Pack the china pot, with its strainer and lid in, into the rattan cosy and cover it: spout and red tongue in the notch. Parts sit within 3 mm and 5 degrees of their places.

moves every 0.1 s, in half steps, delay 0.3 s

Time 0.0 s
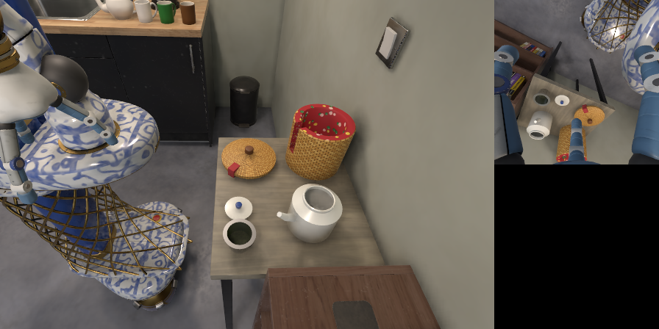C547 R424575322501600500499500600142t500418647i571541647m429541647e363501374

hold
B504500500
B514500500
B525500500
B533500500
B534500500
B528500500
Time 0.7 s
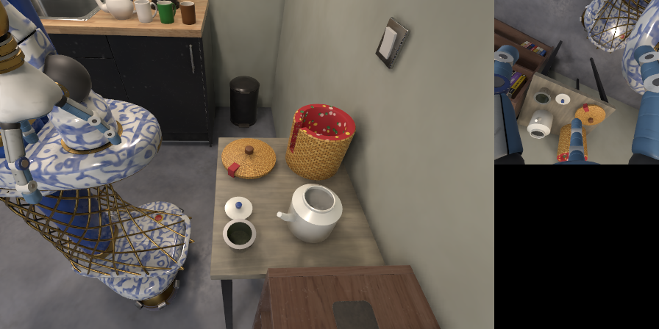C547 R426575322501600500499500600142t500418647i571541647m429541647e365501374

B517500500
hold
hold
hold
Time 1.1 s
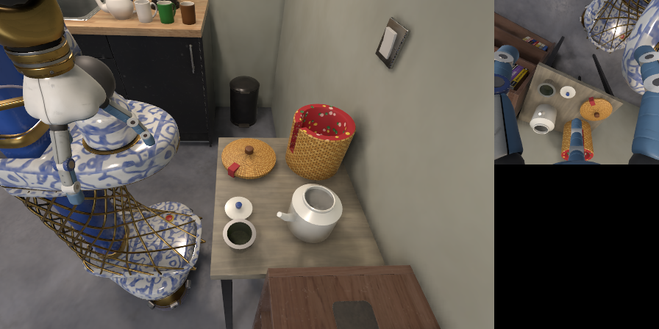C547 R442575322500600500499500600142t500418647i571541647m429541647e379501375

hold
hold
hold
hold
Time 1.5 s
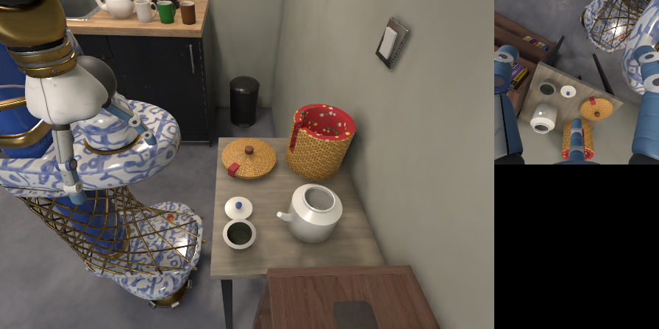C547 R442575322500600500499500600142t500418647i571541647m429541647e380501375

R500490500e500490500
R500474500e500474500
R500460500e500462500
R500452500e500458500
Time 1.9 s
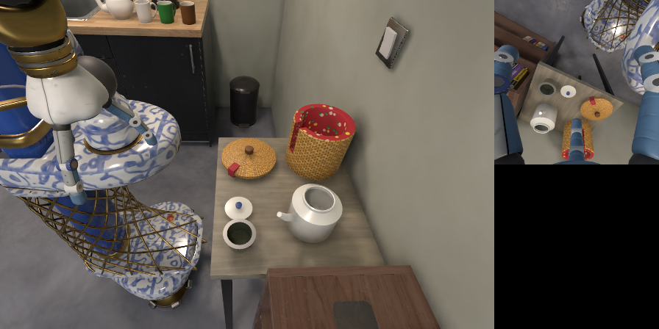C547 R442575322500600500499500600142t500418647i571541647m429541647e380501375

R500452500e500458500
R500462500e501458499
R500480500e501470499
hold
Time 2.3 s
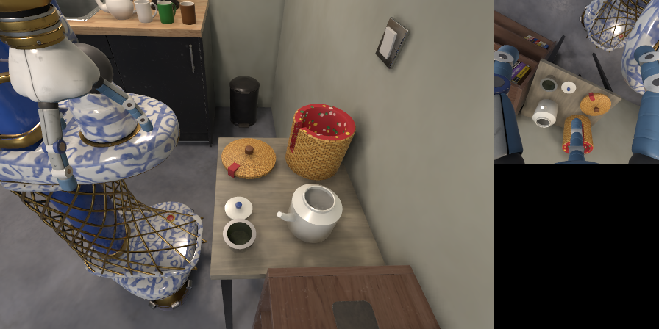C547 R442566322500600500499500600142t500418647i571541647m429541647e380494375

hold
hold
hold
R503500500499500499500
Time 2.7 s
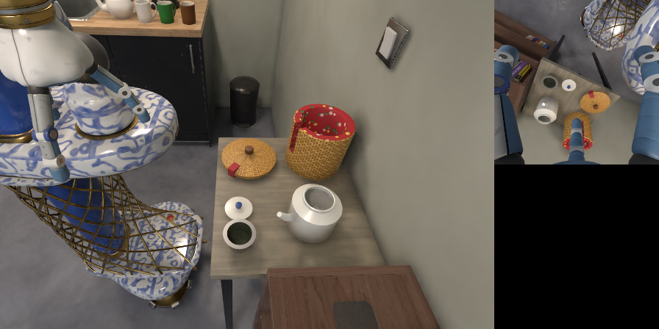C547 R442562322500600500499500600142t500418647i571541647m429541647e380488375

R523508503493494493500t500506500i495497500m505497500
R542520507488488484500t500512500i490494500m510494500
R566530512481482477500t500511500i490494500m510494500
R583538515474476470500t500509499i491495499m509495499
R593544514468474467500t500506500i491495500m509495500
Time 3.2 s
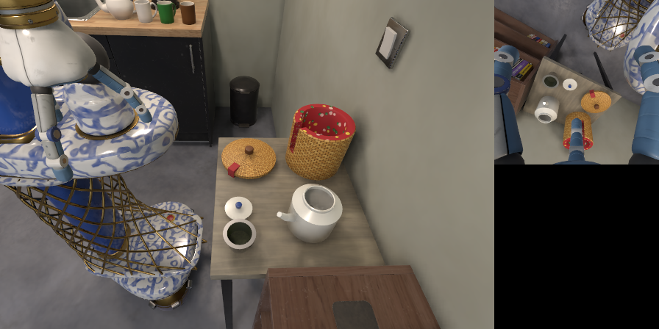C547 R444563322503600498497502600142t500420647i569540647m431540647e380488375

R594544515467474468500t500505500i490495500m510495500
R597544515468474472500t500506500i490494500m510494500
R599544517471474478500t500507500i490494500m510494500
R599544517475474485500t500508500i496498500m504498500
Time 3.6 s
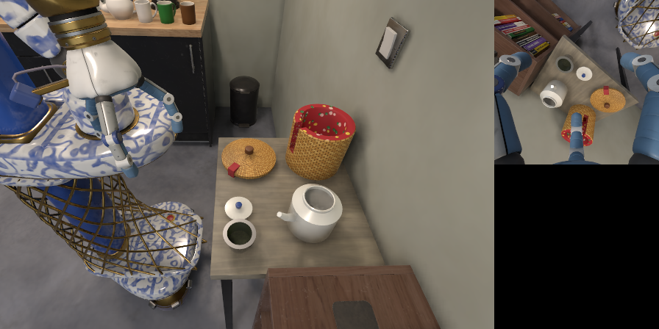C547 R461571324523596482484522596114t500434647i556532647m444532647e378489374

R594540515480476494500t500508500i496498500m504498500
R582534513487480501500t500508500i497498500m503498500
R566526509493484507500t500498500
R558518506497486508500t500506500i486492498m514492498
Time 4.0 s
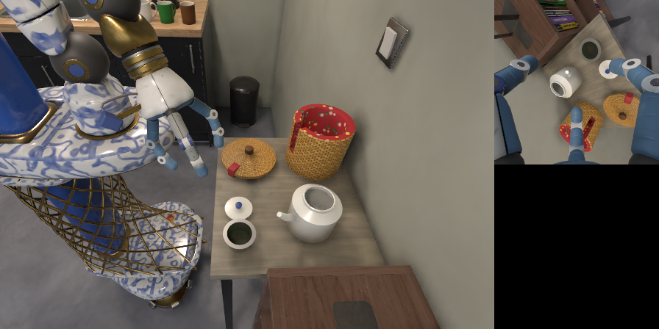C547 R482580327541586469471545585092t500442647i545526647m455526647e393484376

R566518503498486513500t500503500i499499500m501499500e616512555
R588524505501480521500t500504500e628526530
R600536510509476530500t500501500e633540498
R606536513515474533500t500501500e624550476
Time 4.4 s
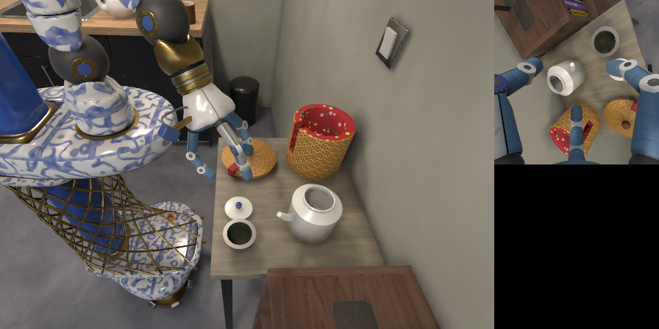C547 R497586329541586469459548577080t500447647i540523646m460523647e418483384

R606534513516474534500i501501500m499501500e617560458
R606534513519472534500e612574441
R600536510519474532500e601584432
R595540509519476526500e591596427
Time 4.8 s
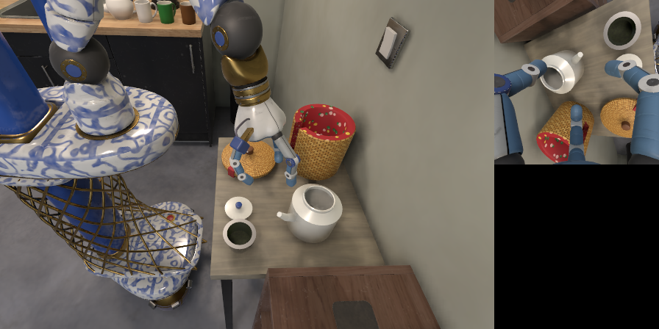C547 R515592331529593477441537572080t500451647i541523647m459523647e446491386

R573542508516480520500e571592438
R542542501511488512500e545566460
R516530499e520532481
R503514500e504510493
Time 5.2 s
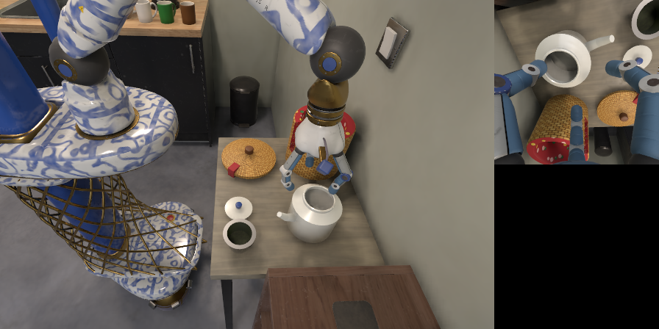C547 R539601334505600495420507560080t500451647i542524647m458524647e469509373

Re500500497
R500500500500500500500
hold
hold
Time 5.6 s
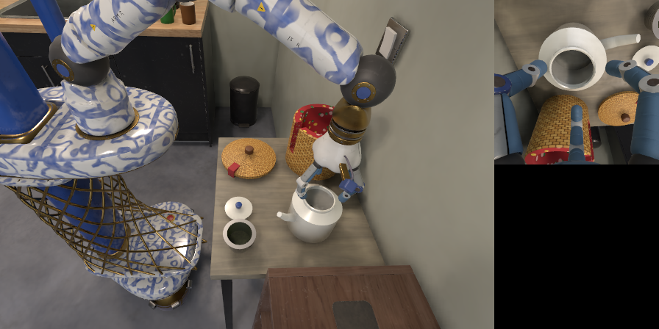C547 R545608335500600500417500555080t500451647i542524647m458524647e475519367

R503514500
R506528500499500499500e503510486
R508534500e501512477
R506530500e501512477
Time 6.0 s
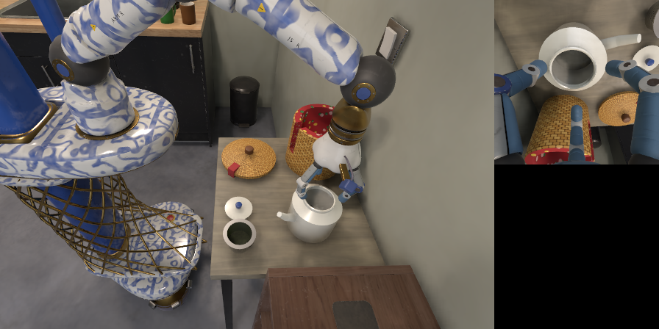C547 R545608335500600500417500555080t500451647i542524647m458524647e475519367

R503524500e502510484
R501518501e499506490
R500510500
hold
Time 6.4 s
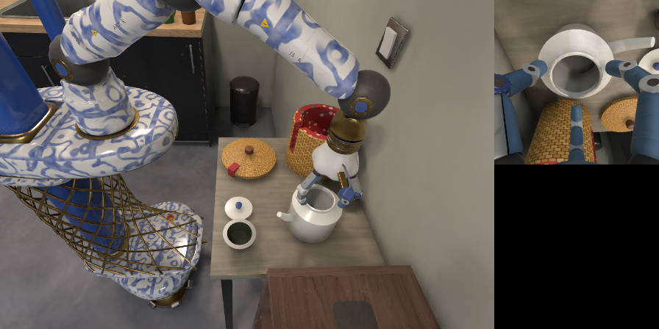C547 R546615335500600500417501555080t500451647i542524647m458524647e476522363

hold
hold
Rt500505500i496497500m504497500
hold
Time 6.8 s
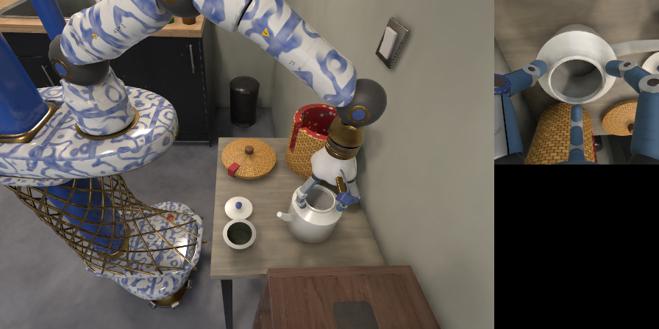C547 R546618335501600500417501555080t500451647i542524647m458524647e476523362

Rt500505500i496497500m504498500
Rt500505500i499500500m505498500
Rt500501500m505498500
Rt500505499i492496499m507496499
Rt500515497i480488495m518489495
Rt500524493i469482489m528483489
Rt500526492i468482487m531483487
R499504501500498500500t500519494i475486491m524487491
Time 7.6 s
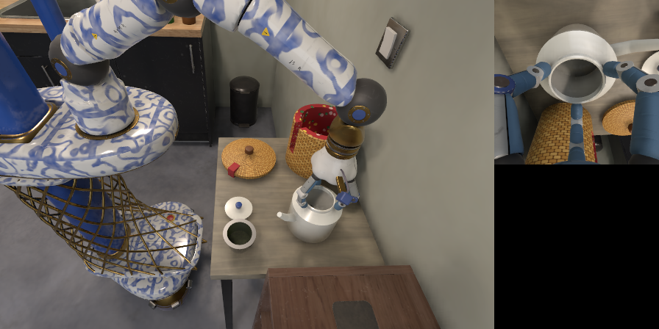C547 R546618335501600500417501555070t500457647i538522647m463521647e476523362

hold
Rt500517494i474487490m526487490
Rt500519494i473487489m527487489
hold
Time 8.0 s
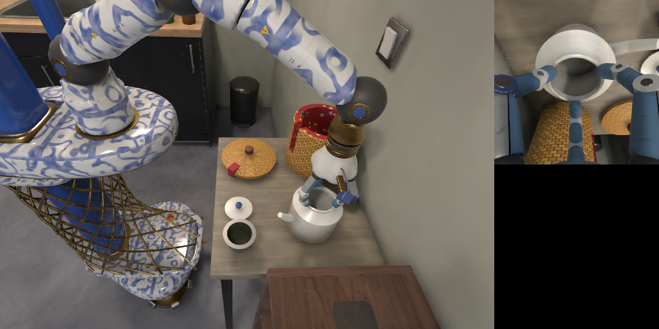C547 R546617335501600500416501555058t500463645i534517646m467517646e476522362

R499504501
Re496500493
R500502503
R499498501
R499494501
R499486501
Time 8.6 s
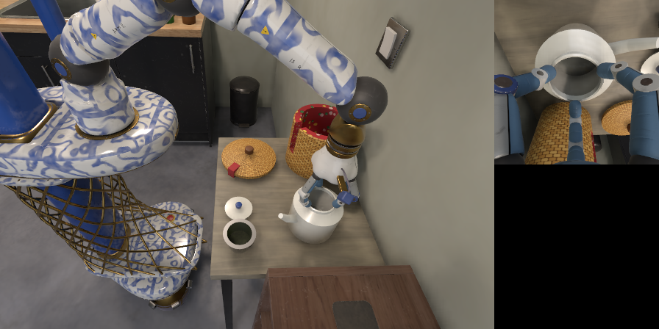C547 R546617335501600500416501555058t500463646i534517646m467517646e476522361

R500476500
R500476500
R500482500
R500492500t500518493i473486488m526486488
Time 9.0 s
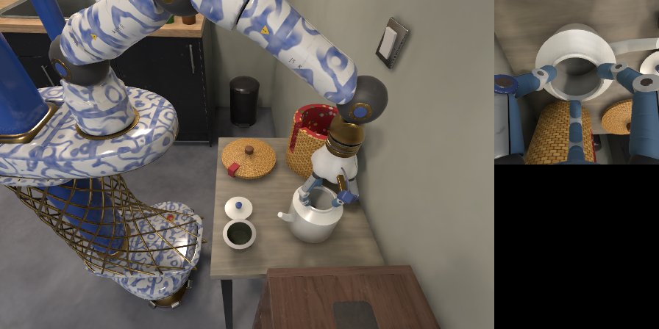C547 R546616335501600500416501555058t500464646i534518646m467517646e475522361

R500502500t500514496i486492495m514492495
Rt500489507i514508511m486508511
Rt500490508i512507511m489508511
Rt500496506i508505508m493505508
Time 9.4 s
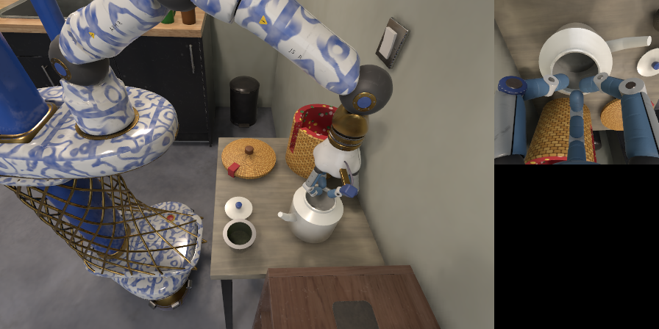C547 R546612335501600500416501555008t500482639i508505636m492504636e474521361

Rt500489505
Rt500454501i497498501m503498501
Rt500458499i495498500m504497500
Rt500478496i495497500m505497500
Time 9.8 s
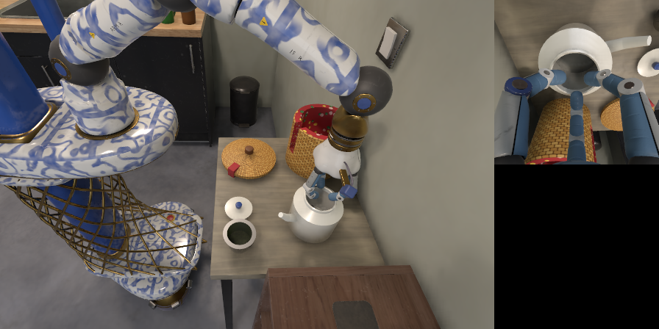C547 R546613335501600500416501555025t500477646i518510646m484510646e474521361

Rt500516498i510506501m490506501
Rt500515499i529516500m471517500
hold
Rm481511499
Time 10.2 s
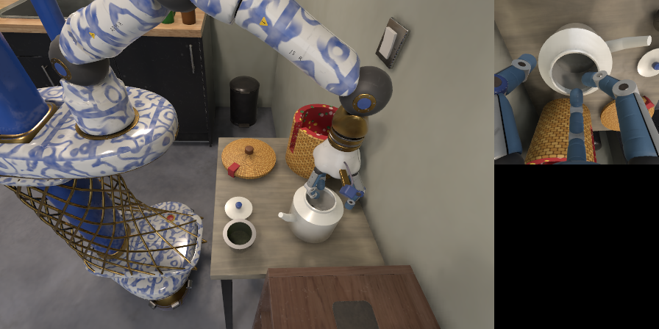C547 R546613335501600500416501555046t500437647i513508647m488507647e474521361

hold
Ri502502499
R500498500
R500488500
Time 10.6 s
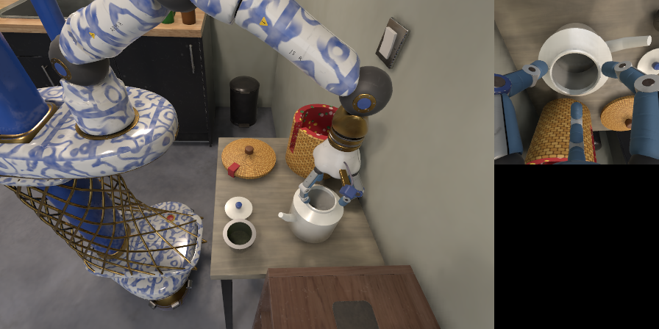C547 R546613335501600500416501555076t500452646i540522647m461522647e474521361

R499478501
R499474501
R500478500
R500488500
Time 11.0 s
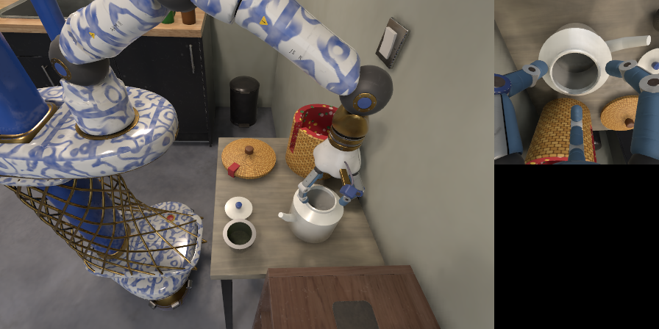C547 R546612335501600500416501555080t500452646i542524646m458524647e474520361

hold
hold
R501516499
R503534497501502499500
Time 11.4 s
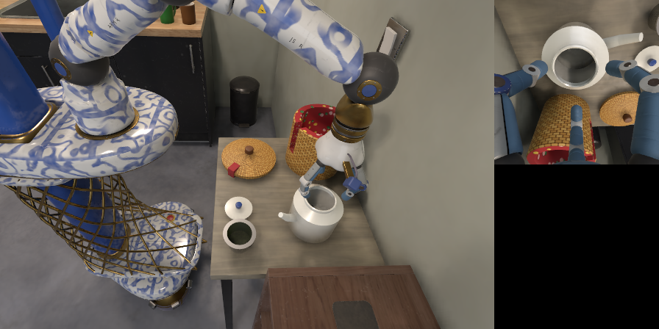C547 R546608335501600500416501555080t500452646i542524646m458524647e473519362

R504540499
R503534500
R501528501
R500520500
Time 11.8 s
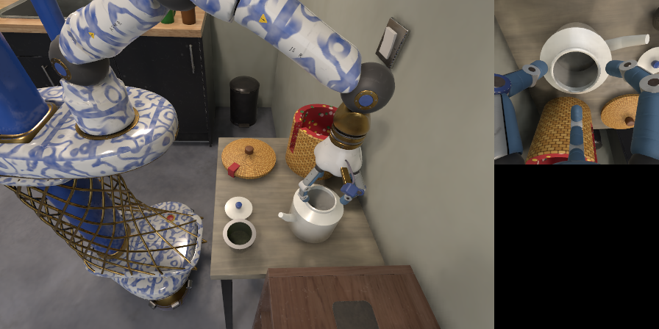C547 R547612335501600500417501555080t500452646i542524646m458524647e474520361

R500510500
hold
R500500500
hold
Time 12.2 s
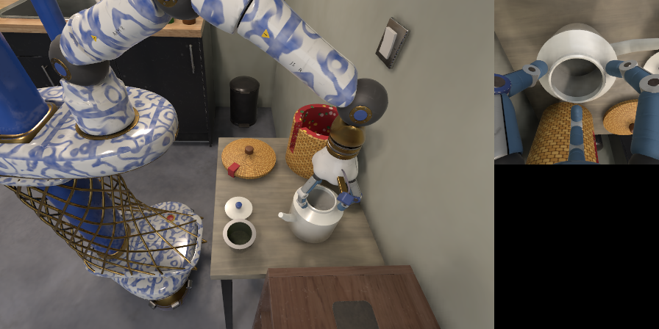C547 R547618335501600500417501555080t500452646i542524646m458524647e476523360

Rt500503500i498498500m502499499
Rt500505500i496497500m504498499
Rt500505500m504498500
Rt500505500i496498500m504498500
Rt500499500i500501500m504498500
Rt500499500m504498500
Rt500509498i488493498m510494498
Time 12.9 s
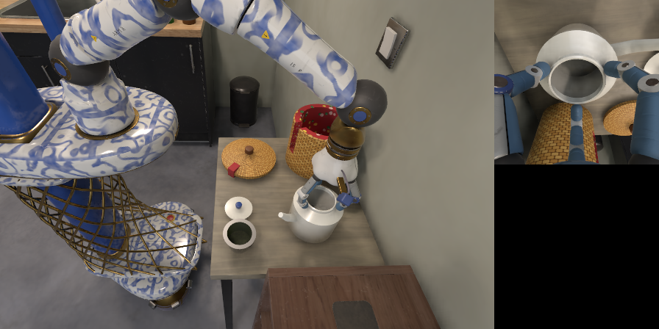C547 R547618335501600500417501555075t500455647i540523646m461523646e476523360

Rt500520495i476486493m522487493
Rt500527492i467481488m531482487
Rm530483488
Rt500522494i470483489m526485490
Ri473486490
Rt500520494i472485489m527486489
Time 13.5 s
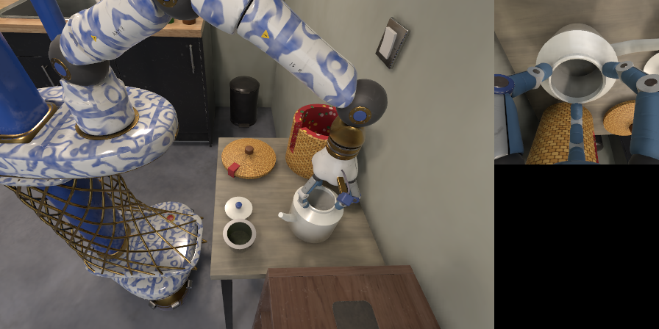C547 R547617335502600500417501555064t500461645i537521646m467519645e476523360

Rt500521493i471484488m528485488
hold
R500506500
R500504500
R500502500
R500496500
R500492500
R500482500
R500474500
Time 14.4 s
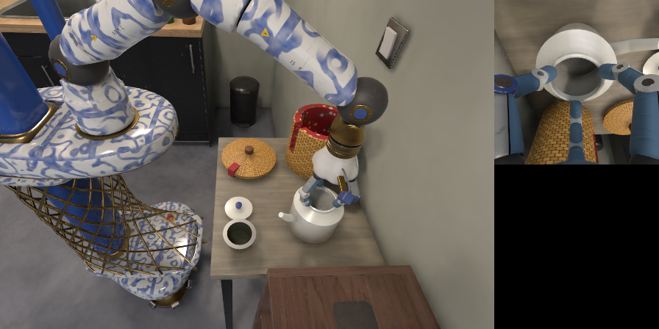C547 R547617335502600500417501555058t500464645i534519645m468517645e475523360

R499480499
R500488500
hold
hold
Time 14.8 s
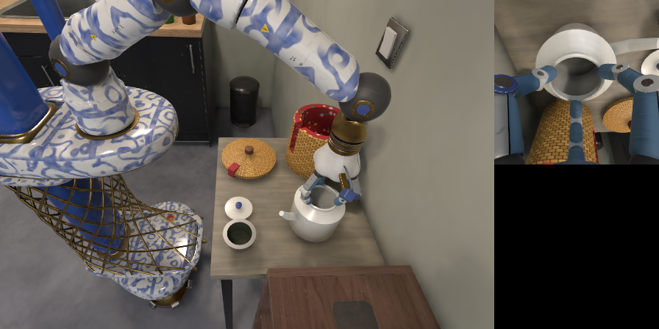C547 R547614335501600500417501555058t500464645i534519646m468517646e475522361

R499474501
R500450506
R502426520499502501500
R506410533
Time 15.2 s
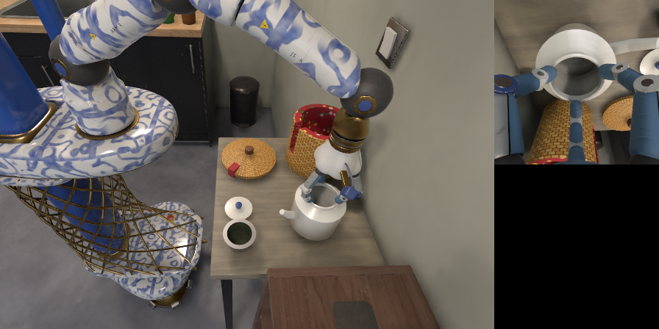C547 R547613335501600500417501555058t500464645i534519646m468517646e475521361

R509404541500504500500
R509402544500504500500
R510404548501504501500
R510408551500504503500
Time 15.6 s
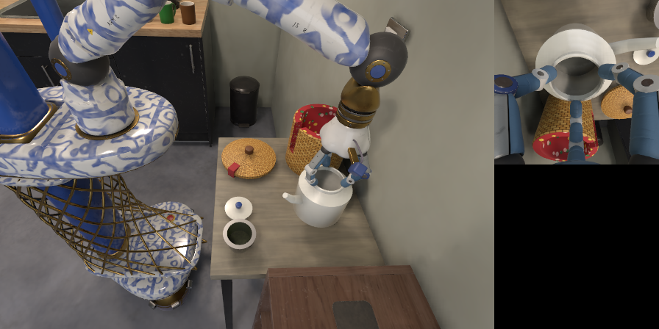C547 R548599339501600500417501556058t500464645i534519646m468518646e472516364

R513414563499504501500
R514426575500504500500
R516448587500504500500
R519468592501506501500
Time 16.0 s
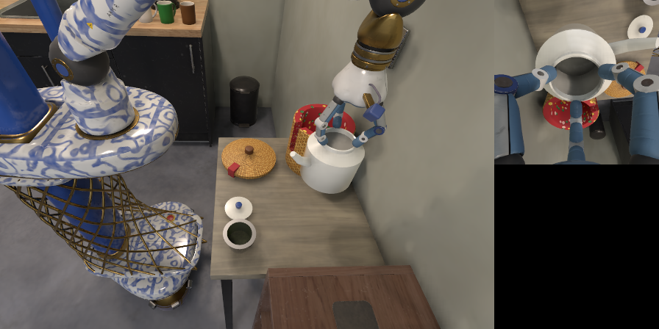C547 R550579349500600500419500559058t500464645i534519646m468518646e471513369

R520484600
R519498601500504500500
R517508597500504500500
R516516587
